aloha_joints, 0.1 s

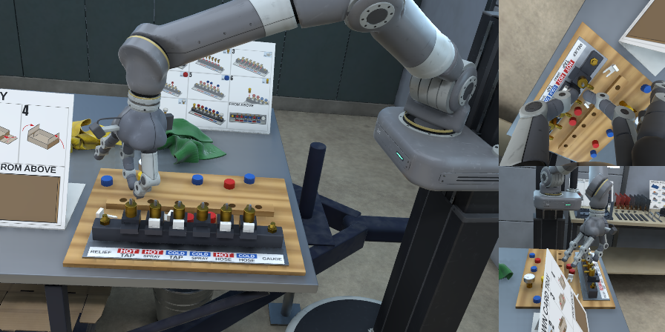R joints -33 54 -40 74 17 70 33, 744 116 154, 9 0 -100, 46 -89 4, 7, tips 0 -18 174, 30 120 161, 0 12 175, -30 119 161. Torso joints 837. Camera 699 988 707, -18 -85 -49, -98 15 10
[-0.575, 0.936, -0.698, 1.286, 0.289, 1.221, 0.570, 0.05, 0.000, -0.018, 0.174, 0.030, 0.120, 0.161, 0.000, 0.012, 0.175, -0.030, 0.119, 0.161, 0.837]

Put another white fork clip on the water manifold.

[-0.596, 1.005, -0.809, 1.236, 0.365, 1.246, 0.943, 0.13, 0.000, -0.023, 0.175, 0.030, 0.125, 0.157, 0.000, 0.020, 0.178, -0.030, 0.124, 0.157, 0.837]
